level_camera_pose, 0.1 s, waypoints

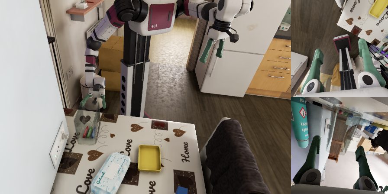R -216 651 762, 1 0 -100, 100 0 1, 100. L 318 332 760, 0 100 0, -80 0 -60, 100. Camera 739, 5 60 80, 100 -9 0
R446663441501500400600500501100 L579583440500600500420500440100

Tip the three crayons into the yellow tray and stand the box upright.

R446664433502500400600500502100
